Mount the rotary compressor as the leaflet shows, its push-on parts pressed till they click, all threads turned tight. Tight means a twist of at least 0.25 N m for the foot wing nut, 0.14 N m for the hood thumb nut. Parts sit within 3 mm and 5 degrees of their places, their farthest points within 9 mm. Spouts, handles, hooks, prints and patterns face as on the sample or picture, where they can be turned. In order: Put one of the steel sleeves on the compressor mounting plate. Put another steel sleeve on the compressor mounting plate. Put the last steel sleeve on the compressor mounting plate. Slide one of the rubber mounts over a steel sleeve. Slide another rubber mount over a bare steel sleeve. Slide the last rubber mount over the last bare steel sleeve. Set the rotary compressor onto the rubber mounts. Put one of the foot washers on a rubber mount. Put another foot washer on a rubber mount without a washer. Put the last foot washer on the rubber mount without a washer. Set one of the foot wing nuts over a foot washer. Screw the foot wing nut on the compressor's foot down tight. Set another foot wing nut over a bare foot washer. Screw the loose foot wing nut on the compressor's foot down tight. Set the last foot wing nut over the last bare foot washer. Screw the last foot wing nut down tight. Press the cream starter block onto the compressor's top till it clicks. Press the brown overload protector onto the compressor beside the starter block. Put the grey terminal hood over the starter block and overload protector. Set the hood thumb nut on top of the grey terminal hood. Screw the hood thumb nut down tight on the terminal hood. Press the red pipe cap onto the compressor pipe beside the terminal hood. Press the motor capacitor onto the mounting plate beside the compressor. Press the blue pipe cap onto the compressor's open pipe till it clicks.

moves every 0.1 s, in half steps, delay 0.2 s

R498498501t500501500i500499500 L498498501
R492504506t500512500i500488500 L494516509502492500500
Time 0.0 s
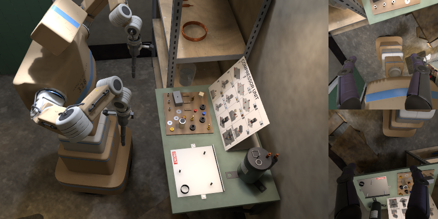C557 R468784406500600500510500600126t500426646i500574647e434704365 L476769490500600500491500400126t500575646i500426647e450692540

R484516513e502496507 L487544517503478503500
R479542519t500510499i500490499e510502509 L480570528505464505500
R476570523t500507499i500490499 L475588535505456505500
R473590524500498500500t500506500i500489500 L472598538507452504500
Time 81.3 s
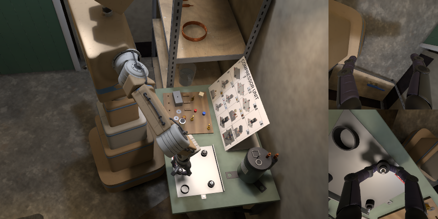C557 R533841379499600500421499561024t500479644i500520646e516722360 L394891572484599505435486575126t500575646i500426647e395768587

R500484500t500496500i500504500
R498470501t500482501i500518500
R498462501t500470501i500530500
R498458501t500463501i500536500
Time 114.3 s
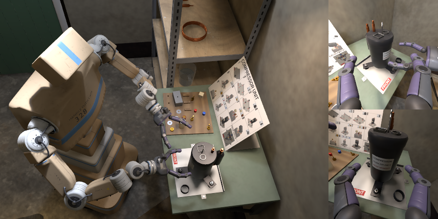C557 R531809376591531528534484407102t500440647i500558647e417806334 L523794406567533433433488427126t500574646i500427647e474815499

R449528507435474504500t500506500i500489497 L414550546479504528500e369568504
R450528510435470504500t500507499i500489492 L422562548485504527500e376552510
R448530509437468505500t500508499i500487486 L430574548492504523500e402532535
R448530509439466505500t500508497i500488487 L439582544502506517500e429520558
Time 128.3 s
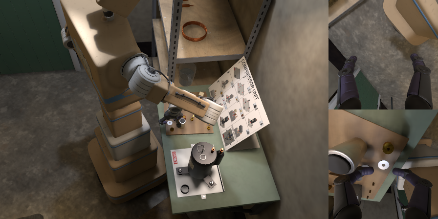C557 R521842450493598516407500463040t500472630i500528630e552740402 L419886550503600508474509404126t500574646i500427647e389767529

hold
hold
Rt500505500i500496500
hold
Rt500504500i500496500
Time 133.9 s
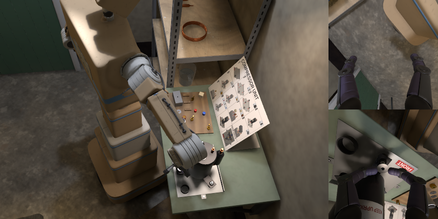C557 R533835379514598510440500580022t500480630i500518631e529714347 L419885550503600509474509404126t500574646i500427647e390767529

R498506501
R500506502
R500502502
hold
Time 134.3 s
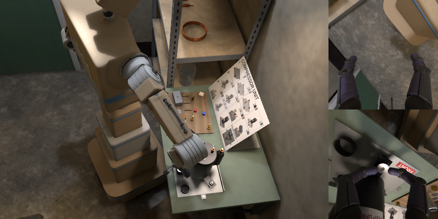C557 R533837380514598510440500580022t500480630i500518631e530716348 L418885550503600509474509404126t500574646i500427647e390767529

hold
R498500501
R498504501
R500506502
R500506502
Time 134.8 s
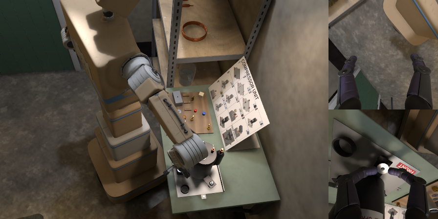C557 R533837380515598510440501580022t500480630i500518631e530717349 L418885550503600509474509404126t500574646i500427647e390767529

hold
hold
hold
R498496501t500502499i500497499
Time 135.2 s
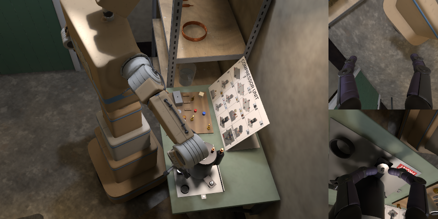C557 R533839380514598510440500580022t500480630i500518631e530718349 L418885550503600509474509404126t500574646i500427647e390767529

R498494501t500501500i500499500
Rt500498500i500502500
R500492502t500495500i500505500
R500478502t500491500i500510500
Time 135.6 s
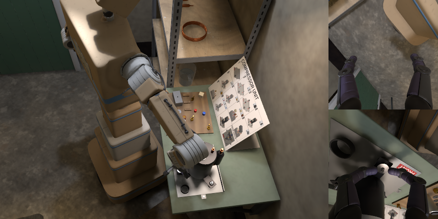C557 R533838380514598510440500580022t500479630i500518631e530718349 L418885550503600509474509404126t500574646i500427647e390767529

R495464505500498500500t500494500
R478456523500486500500
R460454545498472500500
R451464570496458499500
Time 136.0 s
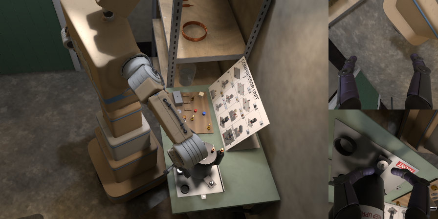C557 R532834380514598510438501579038t500472630i500527631e528713347 L418885550503600509474509404126t500574646i500427647e390767529

R451476587496446499500
R466484599498440501500
R488488604497438503500
R507490609497436503500e569546571
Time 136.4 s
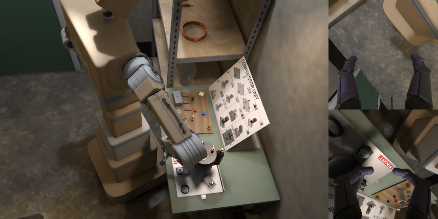C557 R522827398510599513413502550040t500471630i500528631e531717350 L418885550503600509474509404126t500574646i500427647e390767529

R520490606498440501500
R528488602498442501500
R526488602498442501500
R519492602500444502500
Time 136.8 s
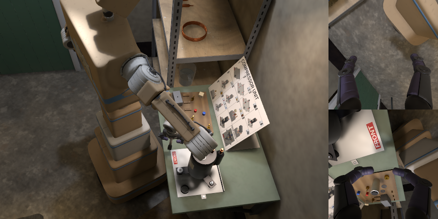C557 R524825418504599515401502512040t500471630i500528631e546726367 L419885550503600509474509404126t500574646i500427647e390767529

R513498604500444500500
R508508599500446500500
R505520592502450500500
R505532576501458502500e508518581
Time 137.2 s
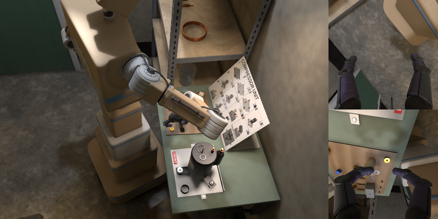C557 R528825443496599514406501465040t500471630i500528631e555730390 L419886550503600508474509404126t500574646i500427647e390767529

R504538557501466502500e502516565
R504538540503476503500
R502532525503484503500
R501518511502492500500
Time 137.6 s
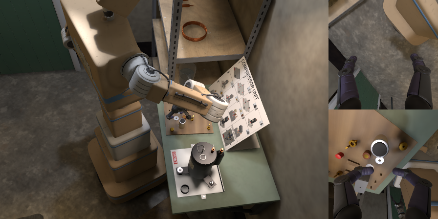C557 R530832455491599514417500444040t500471630i500528631e556734405 L418886550503600508474509404126t500574646i500427647e389767529

hold
hold
hold
hold
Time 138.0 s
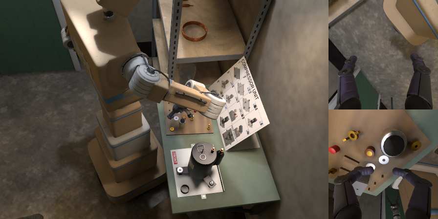C557 R530836458489598514420500439040t500471630i500528631e555735406 L418886550503600508474509404126t500574646i500427647e389767529

hold
R499498496
hold
hold
hold
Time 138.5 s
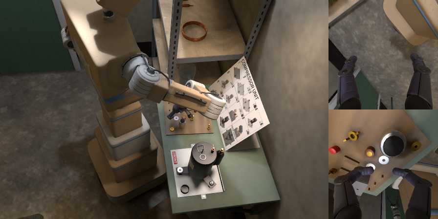C557 R530836457489598514420500440040t500471630i500528631e555735406 L418886550503600508474509404126t500574646i500427647e389767529

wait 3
R498510500
R498524500
R498530500
R498530500
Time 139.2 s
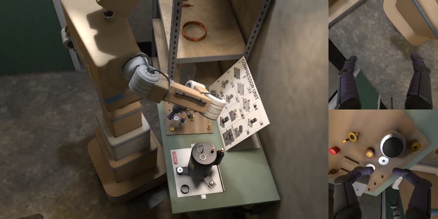C557 R530837457489598514420500440040t500471630i500528631e555737406 L418886550503600508474509404126t500574646i500427647e389767529

R498524500
R499518498
hold
hold
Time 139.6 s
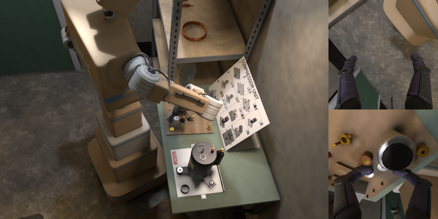C557 R530843458489598514420500440040t500471630i500528631e553740407 L418886550503600508474509404126t500574646i500427647e389767529

hold
Rt500506500i500495500
hold
hold
Rt500502500i500495500
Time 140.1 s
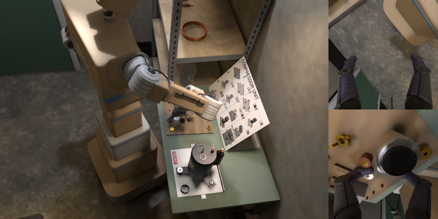C557 R530844457489598514420500440035t500475630i500526630e553740407 L418886550503600508474509404126t500574646i500427647e389767529

Ri500495500
Rt500502500i500495500
Rt500503500i500495500
Rt500504500i500495500
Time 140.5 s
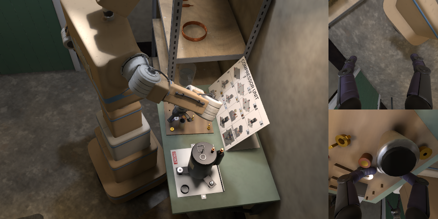C557 R530844457489598514420500440026t500478630i500520630e553740407 L418886550503600508474509404126t500574646i500427647e389767529

Rt500504500i500495500
Rt500499500i500499500
R498500500t500501499i500496498
Rt500502498i500495497
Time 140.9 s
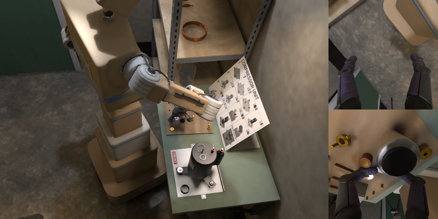C557 R530844457489598514420500440020t500480630i500516631e553740407 L418886550503600508474509404126t500574646i500427647e389767529

R498494500t500504498i500494497
R498488500
R499480498
R497474497
R489464485
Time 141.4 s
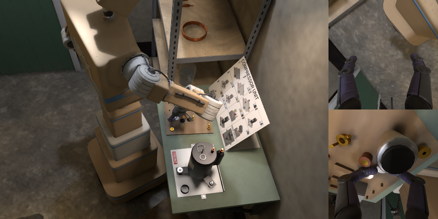C557 R530843457489598514420500440020t500480630i500516630e553739407 L418886550503600508474509404126t500574646i500427647e389767529

R476452463500498498500
R463448441501496496500
R454450420503496497500
R453456410502496499500
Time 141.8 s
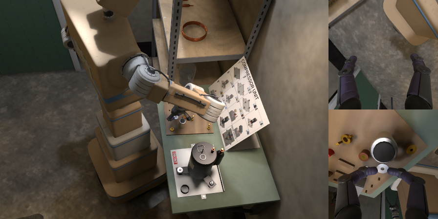C557 R527835452490598514421501439020t500480630i500516630e555735399 L419886551503600508474509404126t500574646i500427647e389767529

R453460401502498499500e482472400
R460466397503498497500e467468388
R467472395
R474480392502500499500
